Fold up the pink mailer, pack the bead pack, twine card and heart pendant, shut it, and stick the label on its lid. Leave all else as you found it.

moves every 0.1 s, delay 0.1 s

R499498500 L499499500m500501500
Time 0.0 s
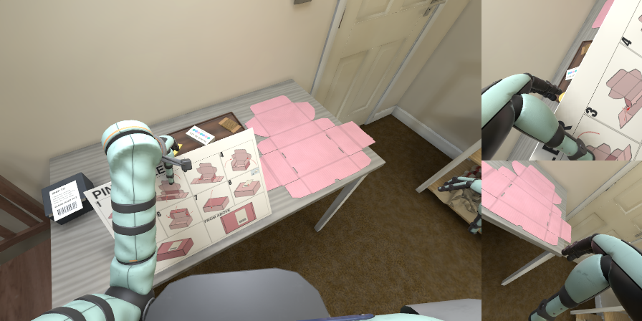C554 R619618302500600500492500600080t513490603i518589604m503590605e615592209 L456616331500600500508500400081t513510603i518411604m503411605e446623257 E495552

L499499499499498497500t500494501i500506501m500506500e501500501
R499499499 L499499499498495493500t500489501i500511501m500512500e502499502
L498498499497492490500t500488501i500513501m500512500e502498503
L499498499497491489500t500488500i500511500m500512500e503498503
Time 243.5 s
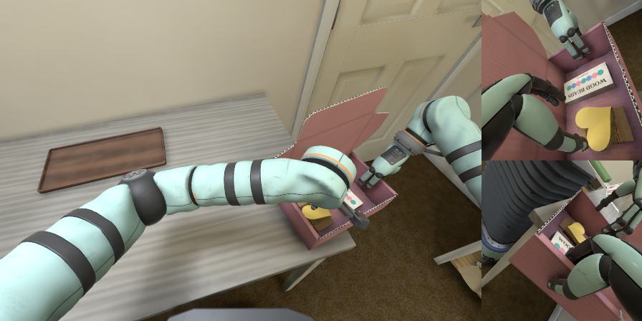C552 R582625326500600500410500457005t512531604i517548605m503549604e611588267 L543611311500600500441500419056t513495605i518427605m504425605e457586294 E500543

L476492477500529500500t500488500i500512500m500512500
L476502478500528500500t500490500i500505500m500510500
L483511484499520500500t500497500i500504500m500505500
L490518490499512501500t500497500m500503500
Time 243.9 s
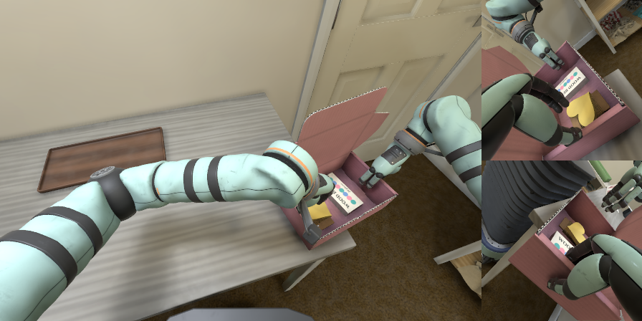C552 R582625326500600500410500457005t512531604i517548605m503549604e612588267 L533610302501600501413501451030t513482605i518439605m504440605e442588295 E500543

L495522495i500503500m500501500
L498523498t500492498i500506499m500503499
L499521499t500498500i500502500m500501500
L499518499i500499500
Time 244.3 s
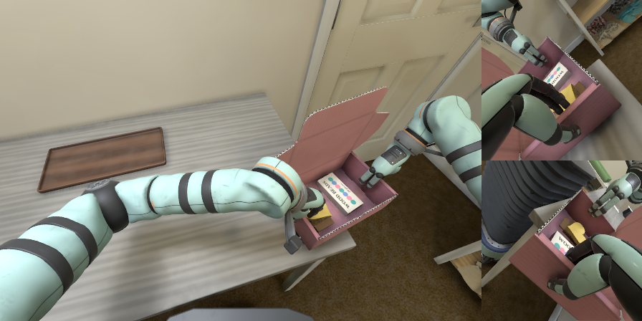C552 R582625326500600500410500457005t512531604i517548605m503549604e611588267 L532619301499600500411500455023t513478604i518444605m504442605e439592293 E500543

L499513499t500503501
L499508499t500498500i500502500m500502500
L500503499500501499500t500495500i500506500m500508500
Lt500494500m500510500
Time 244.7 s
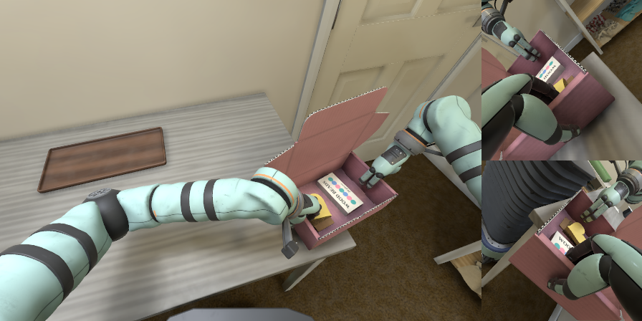C552 R582625326500600500410500457005t512531604i517548605m503549604e611588267 L532625301500600500411500455023t513479605i518443605m504442605e439596290 E500543

L499499499500500500500t500495500i500505500m500505500
Lt500495500i500505500m500504500
Lt500499500i500501500m500501500
Lt500495498i500502499m500502499
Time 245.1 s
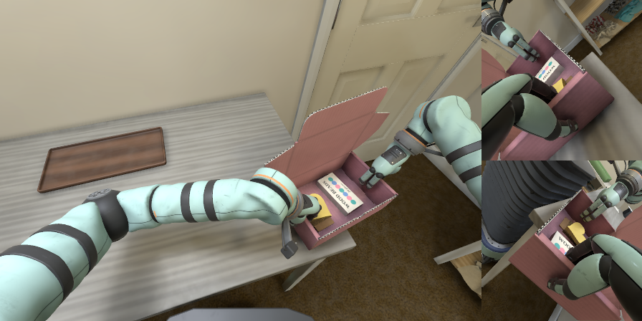C552 R582625326500600500410500457005t512531604i517548605m503549604e611588267 L532625301500600500410500456010t513473605i518450605m504451605e438596290 E500543

Lt501490497i499505498m500503499
Lt501485495i499509497m500505498
Lt501486495
Lt501486495m500505498
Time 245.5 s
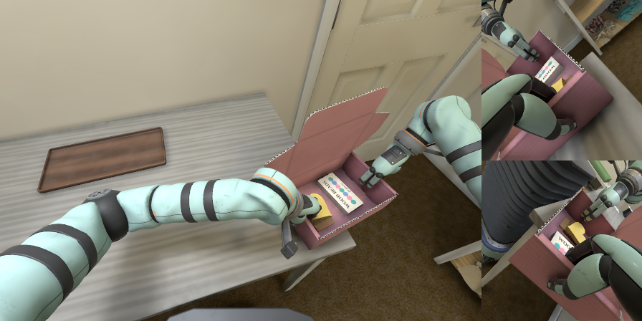C552 R582625326500600500410500457005t512531604i517547605m503549604e611588267 L532625300500600500410500456005t513470604i518453604m504453605e438596290 E500543

Lt501486495i500507497m500505498
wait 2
R489498497500501500500 L489498499500501500500
R479498495500502500500 L478498499500502500500
R475498493500503500500e493510499 L473498499500502500500
R474498493500503500500e492511499 L472498499500503500500
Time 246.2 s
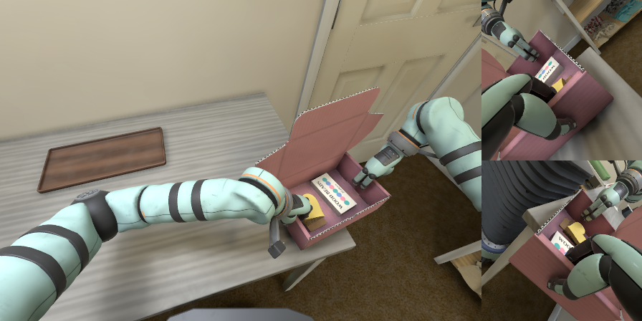C552 R575625324500600500409500459005t512530604i517547605m503548604e610591267 L524625300500600500409500457005t513470604i518453604m504453605e431596290 E500543

R474498494500502500500e493509501 L472498499500503500500
R474498494500502500500e493509501 L473499499500503500500
R474498494500503500500 L473499499500503500500t501487495i500506498
R474498494500503500500 L472498499500503500500e474498492
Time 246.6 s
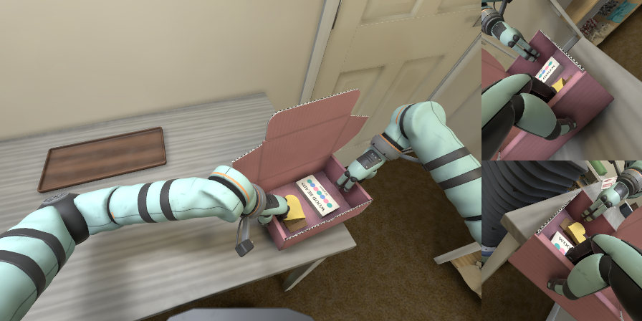C552 R565624322500600500407501463005t512530604i517547605m503548604e608594266 L514625300500600500408500461005t513470604i518453604m504453605e422595288 E500543

R474499493500503501500 L472498498500503500500
R474498493500503501500 L472498498500503500500
R474498494500502500500t501515494i500492497 L472498499
R474499494500502500500 L472499499500502501500i499505498
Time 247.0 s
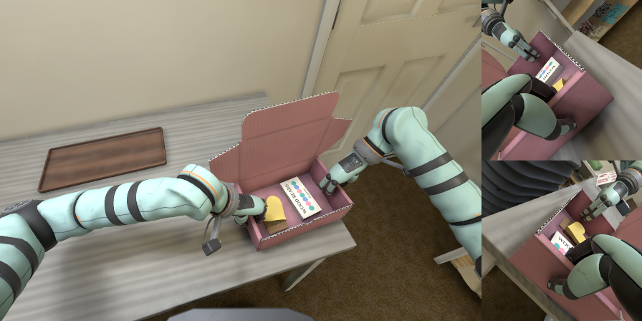C552 R554624320500600500406500467005t512530604i517547605m503548604e605597267 L502625300500600500406501465005t513470604i518453604m504453605e409594284 E500543

R475499494500503501500 L473498499500503501500
R475498494500503501500e487509503 L473498499499503500500
R476498494500502500500e487509503 L474499499499503500500
R479498494500502500500 L478499499500503500500
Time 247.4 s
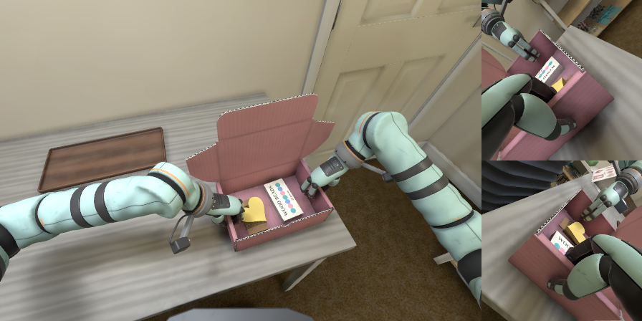C552 R542625318500600500404500471005t512531604i518548605m503548604e600601268 L489625300500600500405500469005t513470604i517453604m504453605e395590278 E500543

R488498496 L487498499
hold
R500499499
hold
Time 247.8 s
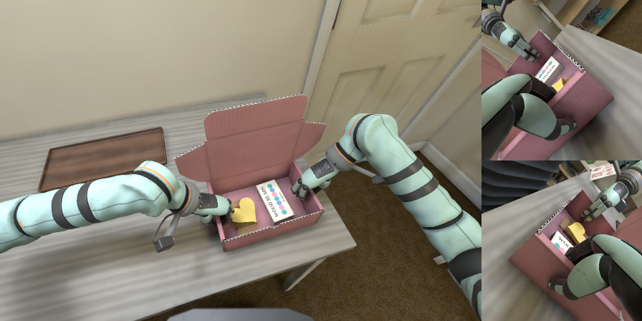C552 R539625317500600500404500472005t512531604i518548605m503548604e599602269 L486625300500600500404500471005t513470604i517453604m504453605e393588276 E500543

Rt501511496i499494498m500497499 Lt501490497m500503499
Rt500504499i500498499m500499500 Lt500497499i500502499m500501499
Rt500499500i500501500m500501500 Lt500501500i500499500m500499500
Rt500499500i500501500m500501500 Lt500501500i500498500m500499500
Rt500498500i500502500m500502500 Lt500501500i500498500m500498500
Rt500498500i500502500m500503500 Lt500502500i500497500m500497500
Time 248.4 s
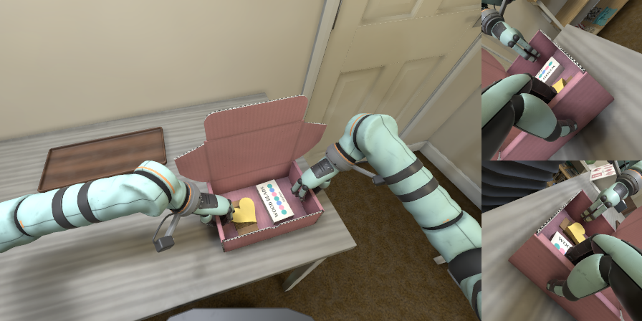C552 R539625317500600500404500472009t512528604i518550605m503550605e599602269 L486625300500600500404500471009t513473604i518451604m503451605e393588276 E500543

Rt500494500i500507500m500506500 Lt500505500i500494500m500493500
Rt500492500i500509500m500508500 Lt500509500i500491501m500490500
Lt500506500
Lt500504500
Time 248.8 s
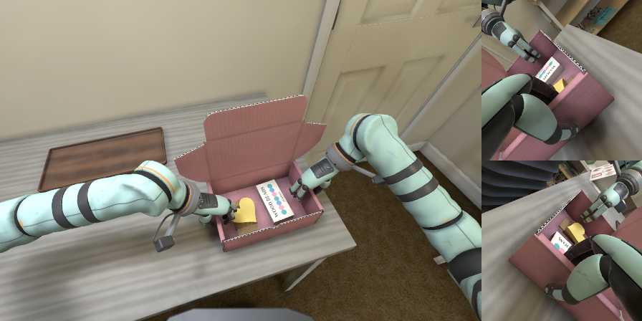C552 R539625317500600500404500472022t512522604i518557605m503557605e599602269 L486625300500600500404500471023t512479604i518444605m503443605e393588277 E500543

Rm500502500 Li500498500
Rt501499500
R500496499 L500496499i500499500
R500482499 L499482499
R500467499 L499466499
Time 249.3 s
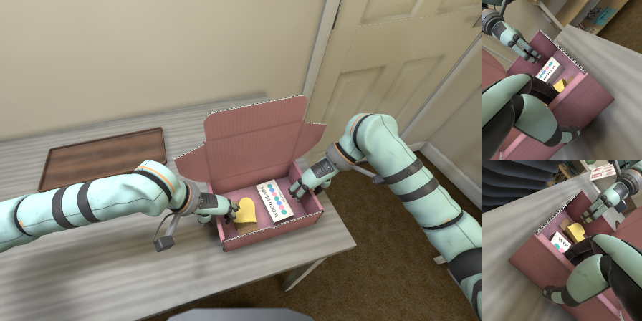C552 R539623317500600500404500472027t513520604i518559605m503560605e600600270 L486624300500600500404500471028t512481604i518441605m503440605e392586278 E500543

R500462499500499500500 L500461498
R500466499e505480514 L500465498e501480512
R500479499500499500500e501490508 L501478499
R500492499 L500492499
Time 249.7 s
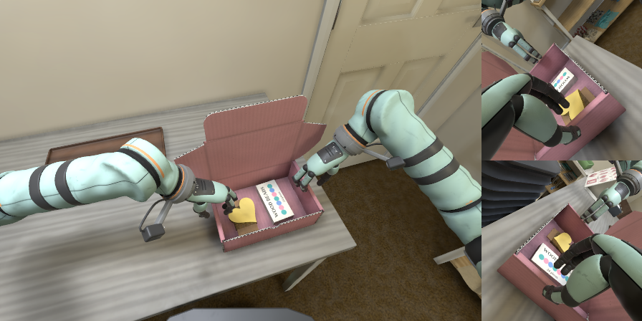C552 R539610317500600500404500471027t513520604i518559605m503560605e603593274 L485610300500600500404500470028t512481604i518441605m503440605e392578282 E500543

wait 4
R500499499
hold
hold
R500499499 B500499501
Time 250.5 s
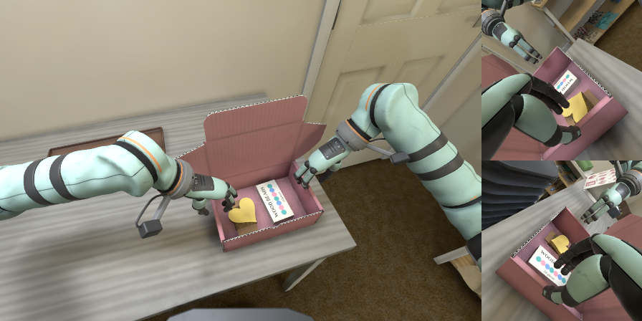C552 R539608317500600500404500470027t513520604i518559605m503560605e603592275 L485608300500600500404500471028t512481604i518441605m503440605e392577282 E500543

B497493507
B493481517
B489467529
B486456539
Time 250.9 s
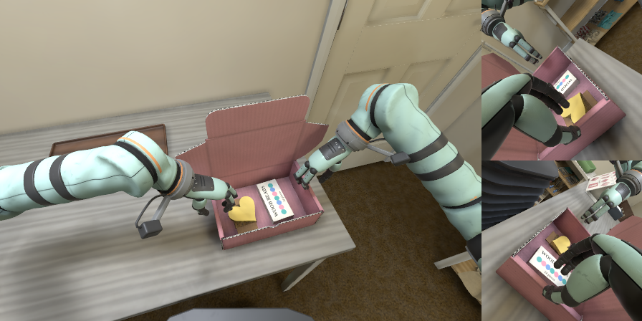C552 R540608316501600500404501470027t513520604i518559605m503560605e605592274 L487609299501600500404501471028t512481604i518441605m503440605e395577282 E500543

B483449546
B482446549
B483446548
B484450544
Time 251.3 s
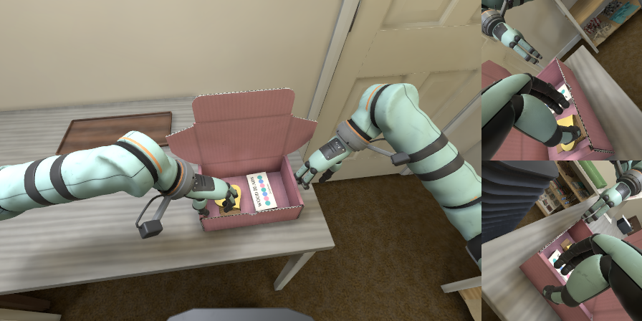C552 R539608317500600500404500470027t513520604i518559605m503560605e602592276 L485608300500600500404500471028t512481604i518441605m503440605e391577283 E500543

B486458538
B490470528
B494483515
hold
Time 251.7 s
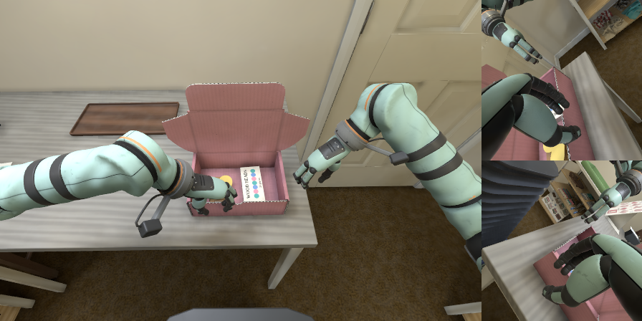C552 R538609317499600500404500470027t513520604i518559605m503560605e600592276 L485608300499600500404500471028t512481604i518441605m503440605e389578284 E500543

hold
hold
hold
hold
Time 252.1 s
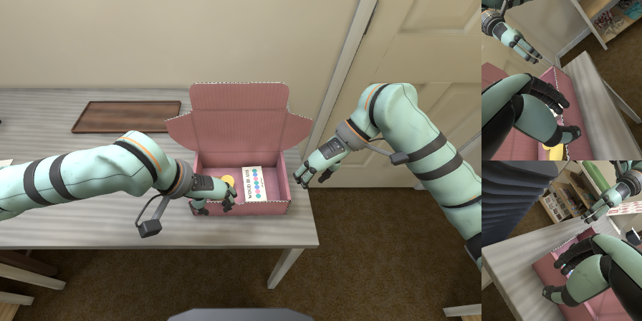C552 R539608317500600500404500470027t513520604i518559605m503560605e603592275 L486609300500600500404500471028t512481604i518441605m503440605e393577282 E500543

L502498498
hold
hold
R501490506503498505500t500497500i500503500m500503500 L491492507504505497500t500503500i500497500m500497500
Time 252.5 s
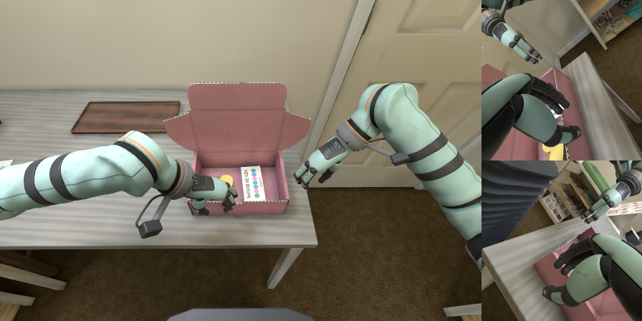C552 R539608317500600500404500470027t513520604i518559605m503560605e602592275 L485608300500600500404500471028t512481604i518441605m503440605e392577283 E500543

R503482512506496510500t500491500i500509500m500508500 L484485516507510494500t500508500i500492500m500492500
R504478516508495512500t500486500i500514500m501513500 L479480522510513491500t500513500i500487500m500487500
R504476518508494512500t500483500i500516500m501516500 L475477527512515490500t500517500i500484500m500484500
R504476518508494513500t500486500i500513500m500514500 L473476529512516490500t500514500i500486500m500486500e485499482
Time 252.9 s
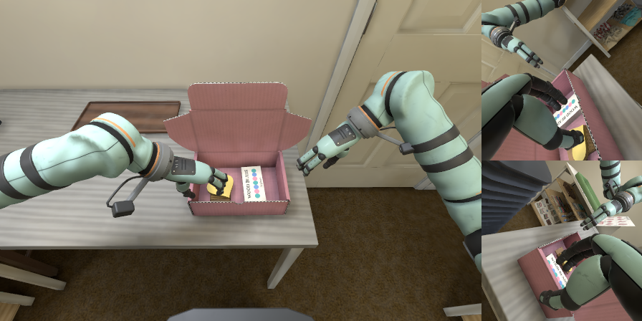C552 R540601323485598509407489464048t513510604i518570605m503570605e602592275 L478602308511599511402513487047t512490604i518430605m503430605e385575277 E500543

R504476518508495513500t500491500 L473477530512517489500
R505476518509495513500 L473477530513517489500
R505476518509494513500e489499511 L473477529513516489500m500499500
R504477518509494513500 L473476529513516489500
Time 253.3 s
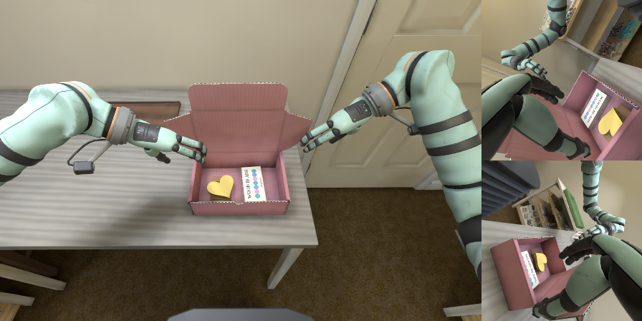C552 R542590332464591518415476454070t513498604i518580605m503581605e600591279 L467591322532592524406528516070t512502604i518419605m503419605e380576271 E500543

R504477519508495514500 L473477530512516490500
R504478518508495513500 L474477530512517490500
R503480516508495512500 L476478529512516490500
R499485514507496510500 L482483525511514491500
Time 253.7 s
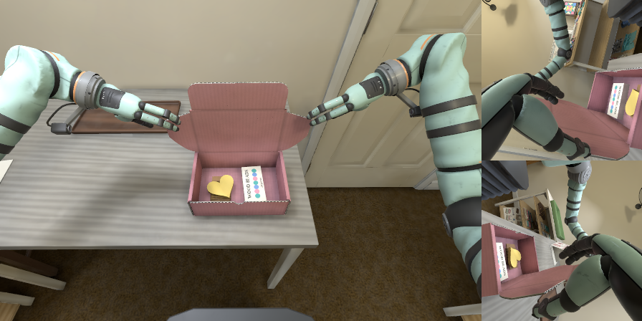C552 R543579342442578525427464442070t513498604i518580605m503581605e594588285 L455580337556578529421538548070t512502604i518419605m503419605e385577276 E500543

R493494511506497508500 L491492521509511493500
R482508506504498505500 L509507513506507496500
R473519502 L524520505
R474520499500502500500 L527521501500499501500
